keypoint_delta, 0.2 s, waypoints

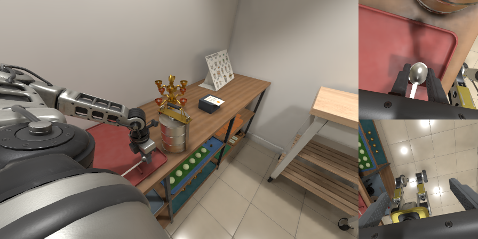R 348 61 32, 0 100 0, 71 0 -71, 110. L -141 472 338, 1 100 0, 73 -1 -69, 29. Base. Head 45 38. Camera 1314, 0 62 79, 100 0 0

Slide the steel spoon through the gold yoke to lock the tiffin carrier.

R500500499 L480480530498500513502500487 B500500500 E496500
